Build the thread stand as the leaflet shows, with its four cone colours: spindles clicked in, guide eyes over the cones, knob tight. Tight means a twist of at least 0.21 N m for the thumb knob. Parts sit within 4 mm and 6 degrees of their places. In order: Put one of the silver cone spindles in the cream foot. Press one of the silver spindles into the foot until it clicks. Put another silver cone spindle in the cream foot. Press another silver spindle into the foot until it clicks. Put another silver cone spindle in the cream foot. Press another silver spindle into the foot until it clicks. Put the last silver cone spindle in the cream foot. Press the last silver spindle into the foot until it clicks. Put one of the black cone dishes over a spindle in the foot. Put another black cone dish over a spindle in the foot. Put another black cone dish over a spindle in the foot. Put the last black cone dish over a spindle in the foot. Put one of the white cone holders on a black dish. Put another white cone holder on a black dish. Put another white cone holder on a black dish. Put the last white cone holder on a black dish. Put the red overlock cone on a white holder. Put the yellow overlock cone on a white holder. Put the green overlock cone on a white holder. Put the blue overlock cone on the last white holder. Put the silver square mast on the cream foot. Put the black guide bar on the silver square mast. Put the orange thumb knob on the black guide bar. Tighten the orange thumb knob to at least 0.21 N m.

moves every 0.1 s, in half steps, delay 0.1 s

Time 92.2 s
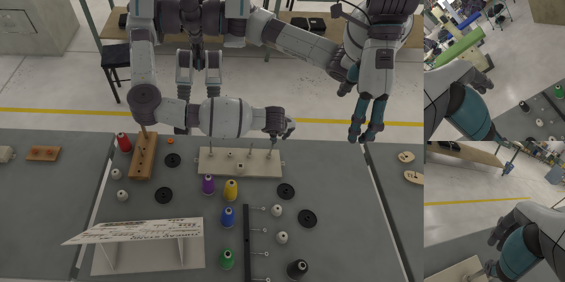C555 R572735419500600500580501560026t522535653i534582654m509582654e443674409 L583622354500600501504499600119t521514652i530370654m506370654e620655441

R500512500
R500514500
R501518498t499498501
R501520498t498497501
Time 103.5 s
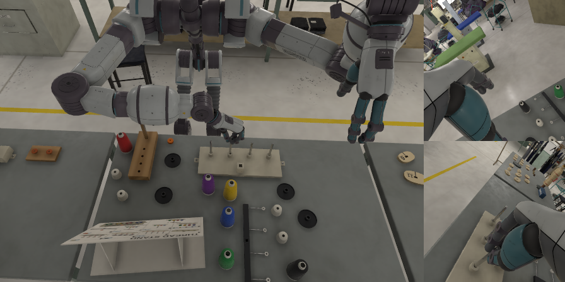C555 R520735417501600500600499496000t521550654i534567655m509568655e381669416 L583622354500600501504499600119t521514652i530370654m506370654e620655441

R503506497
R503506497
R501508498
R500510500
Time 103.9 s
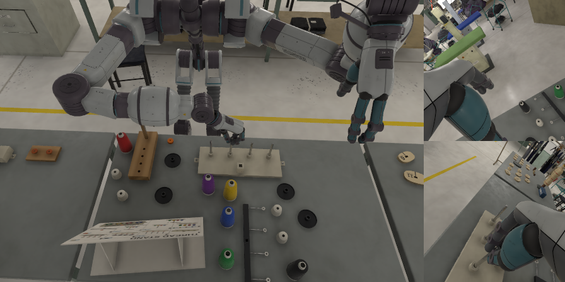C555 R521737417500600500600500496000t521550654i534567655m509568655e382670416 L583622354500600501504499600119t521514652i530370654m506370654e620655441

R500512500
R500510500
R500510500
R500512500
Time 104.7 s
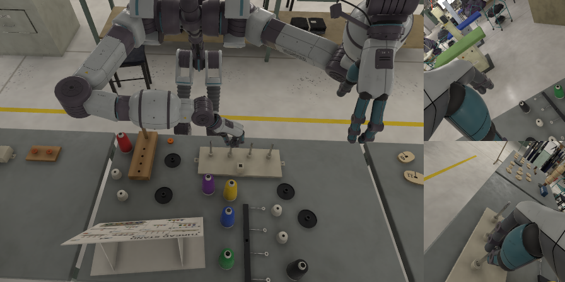C555 R520742417500600500600500496000t521550654i534567655m509568655e382673416 L583622354500600501504499600119t521514652i530370654m506370654e620655441

R500510500
R498510499
R500498500
hold
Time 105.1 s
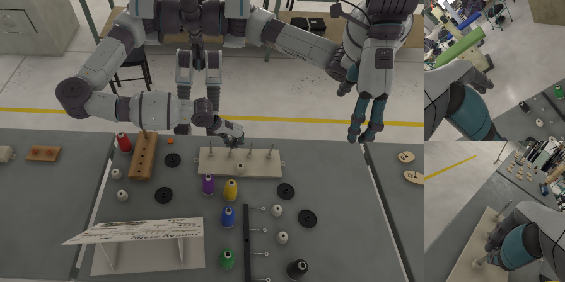C555 R520743417501600500600499496000t521551654i534567655m509567655e382674416 L583622355500600501504499600119t521514652i530370654m506370654e620655441

hold
R500502500
hold
hold
Ri499498499
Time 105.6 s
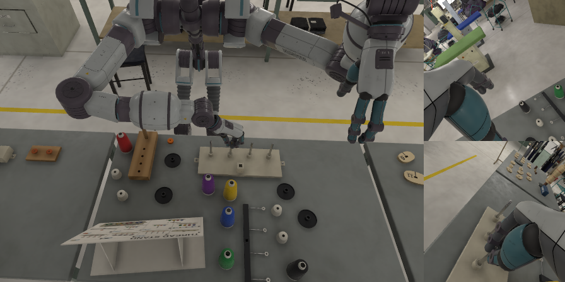C555 R520743417501600500600499496000t521551654i534567655m509567655e382674416 L583622354500600501504499600119t521514652i530370654m506370654e620655441

Rt500499499i500503500m500502500
Rt500490500i500510500m500510500
Rt500484500i500512501m500513500
Rt500486500i501512500m500512500
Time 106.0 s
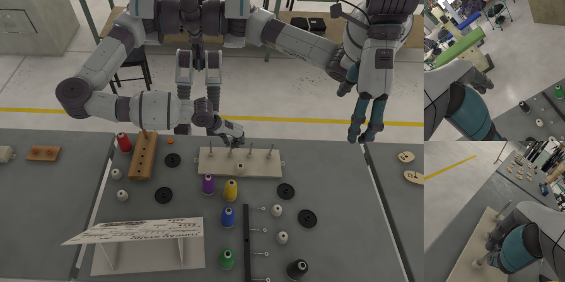C555 R520743417501600500600499496013t521542654i534575655m509576654e382674416 L583622354500600501504499600119t521514652i530370654m506370654e620655441

Ri499507500
hold
hold
hold
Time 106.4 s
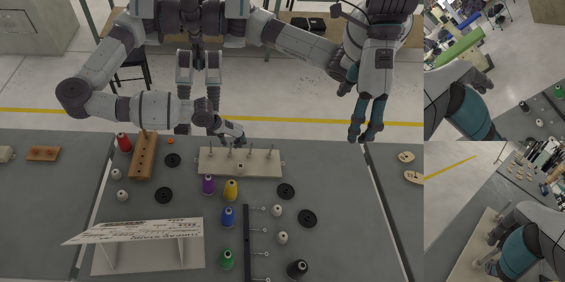C555 R520743417501600500600499496027t521535653i533582655m509582654e382674416 L583622354500600501504499600119t521514652i530370654m506370654e620655441

Rm500499500
hold
hold
hold
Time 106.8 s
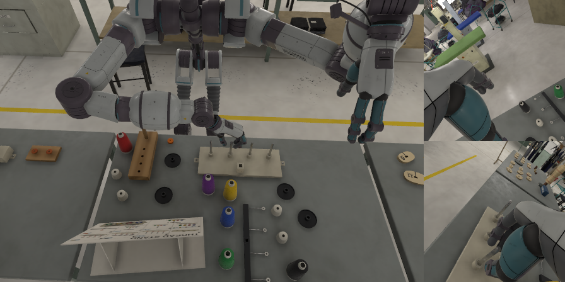C555 R520743417501600500600499496027t521535653i533582655m509581654e382674416 L583622354500600501504499600119t521514652i530370654m506370654e620655441

R500470500
R502444501
R515446498
R530472499
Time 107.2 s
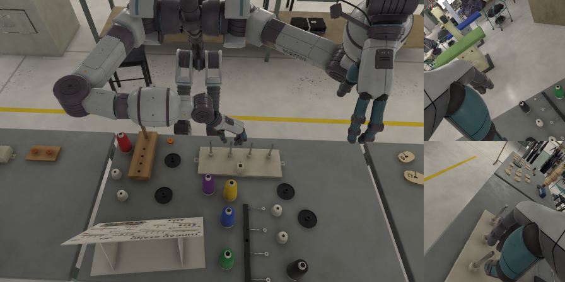C555 R521734417501600500600499496027t521535653i533582655m509581654e383670416 L583622354500600501504499600119t521514652i530370654m506370654e620655441

R538492499e540490485
R536504498
R523510499
R509510499
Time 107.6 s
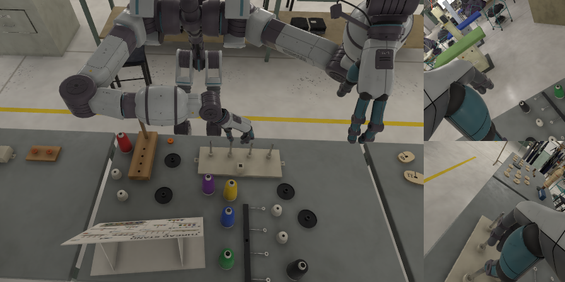C555 R528734417500600500600500496027t521535653i533582655m509581654e390669413 L583622354500600501504499600119t521514652i530370654m506370654e620655441

R499508502
R498510501
R500512500
R500514500
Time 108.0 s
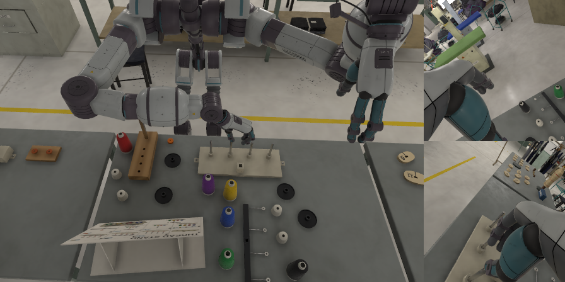C555 R528735417500600500600500496026t522536653i533582655m509581654e390670413 L583622355500600501504499600119t521514652i530370654m506370654e620655441

R500518500
R499522498t500497501
Rt500497501
R498518499
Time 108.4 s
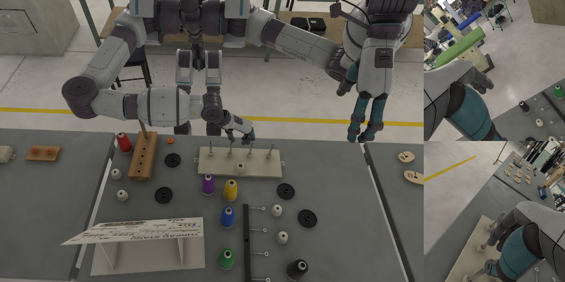C555 R529735417500600500600500496025t522536653i533582655m509581654e390670413 L583622355500600501504499600119t521514652i530370654m506370654e620655441

R498504499t499496501
R499488498
R499486498
Rt501500500
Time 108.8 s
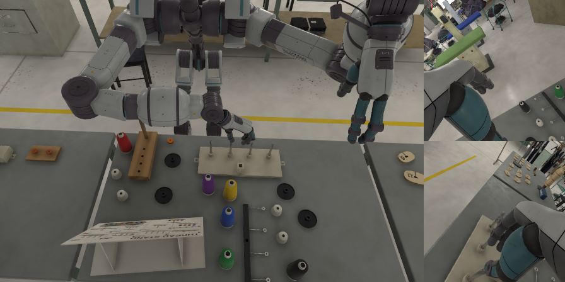C555 R528734416500600500600500496029t521533654i533582655m509581654e390669413 L583622354500600501504499600119t521514652i530370654m506370654e620655441

Rt501501500
hold
R502498501t500499500i500501500m500502500
R500484500t500498500i500502500m500503500
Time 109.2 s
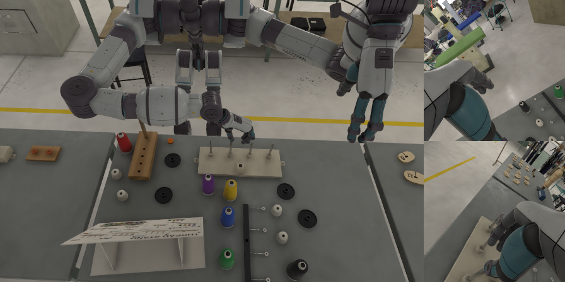C555 R528733417501600500600499496028t521533654i533582655m509582654e389669413 L583622354500600501504499600119t521514652i530370654m506370654e620655441

R494470498e496474501
R469460484
R442462470
R415476457
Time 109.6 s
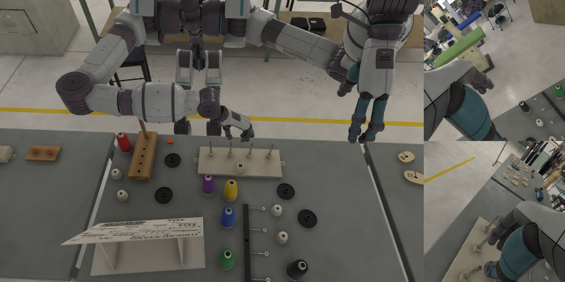C555 R523726414501600500600499496032t521532654i533584655m509584654e383665415 L583622355500600501504499600119t521514652i530370654m506370654e620655441

R401490453e411496538
R397504447e412500542
R402510445e420508542
R404520444501488502500e436522539
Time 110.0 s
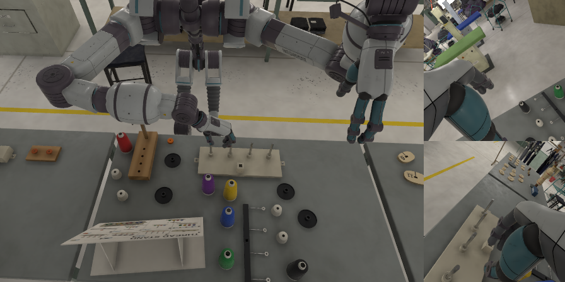C555 R502726404501600500600499496032t521532654i533584655m509584654e365665424 L583622354500600501504499600119t521514652i530370654m506370654e620655441

R407528440501476502500e450530533
R413534436500468500500e465536527
R416542434500466500500e478536518
R418542433499464502500e491530510
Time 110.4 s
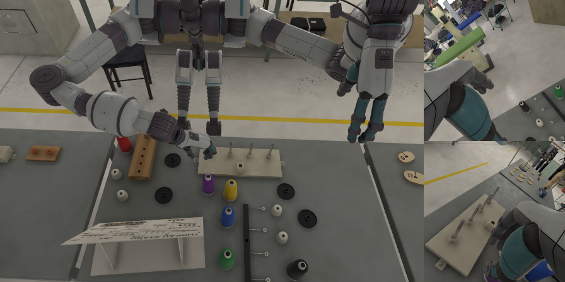C555 R483733391501600500599499516032t521532654i533584655m509584654e356672430 L583622354500600501504499600119t521514652i530370654m506370654e620655441

R418540433501464502500e498532506
R419536431501464502500e506526500
R419536431499464502500e514520494
R421536430499464502500e520516489
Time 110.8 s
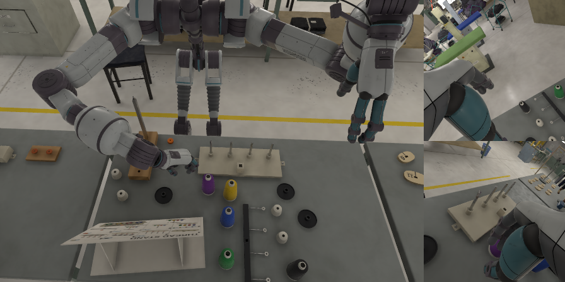C555 R465741377501600500591499541032t521532654i533584655m509584654e357679431 L583622354500600501504499600119t521514652i530370654m506370654e620655441

R426534433499466502500e526512485
R441536448499472502500e526510483
R457530462499478504500
R479518479
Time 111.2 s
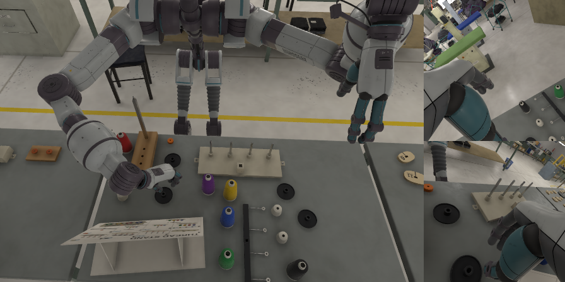C555 R452747366502600500581499559032t521532654i533584655m509584654e361681429 L583622354500600501504499600119t521514652i530370654m506370654e620655441

R494506492499496504500
hold
hold
hold
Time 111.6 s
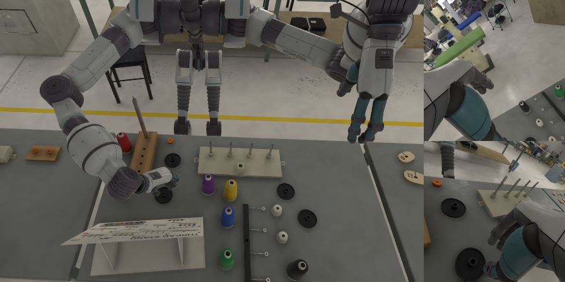C555 R451748365500600500580500560032t521532654i533584655m509584654e362681428 L583622355500600501504499600119t521514652i530370654m506370654e620655441

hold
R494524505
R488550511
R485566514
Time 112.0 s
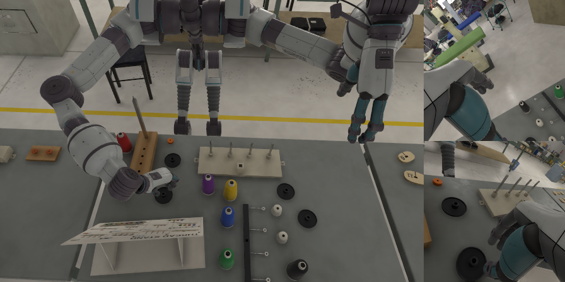C555 R450753366500600500580500560032t521532654i533584655m509584654e361684429 L583622354500600501504499600119t521514652i530370654m506370654e620655441

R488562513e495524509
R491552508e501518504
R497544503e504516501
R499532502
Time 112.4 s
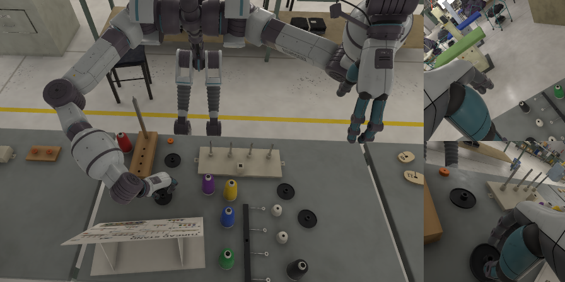C555 R448764368500600500580500560032t521532654i533584655m509584654e361688430 L583622354500600501504499600119t521514652i530370654m506370654e620655441

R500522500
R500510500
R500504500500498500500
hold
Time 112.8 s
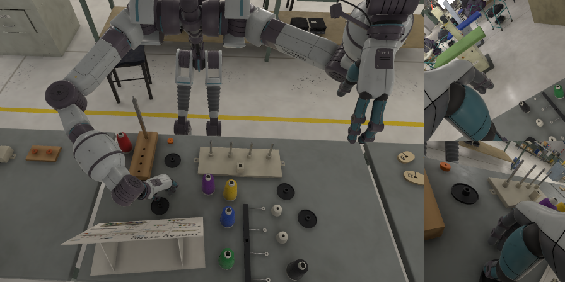C555 R448767368500600500579500561032t521532653i533584655m509584654e361690430 L583622354500600501504499600119t521514652i530370654m506370654e620655441

hold
R500488500
R500468500
R500438500
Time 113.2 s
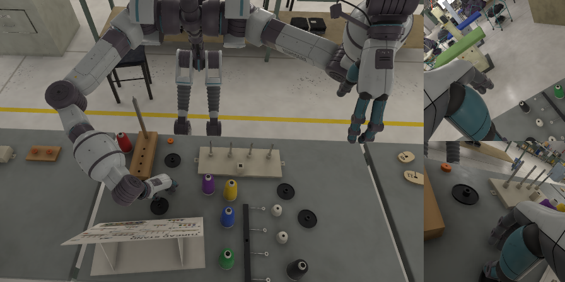C555 R448764368500600500579500561032t521532653i533584655m509584654e361689430 L583622354500600501504499600119t521514652i530370654m506370654e620655441

R502422499e490462497
R510426488e504462489
R518446482e515474484
R513474485
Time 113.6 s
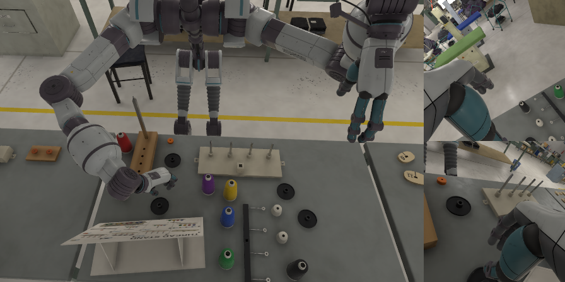C555 R450750366500600500579500561032t521532653i533584655m509584654e361682429 L583622355500600501504499600119t521514652i530370654m506370654e620655441

R507492492
R501498498
hold
R500498500500502500500
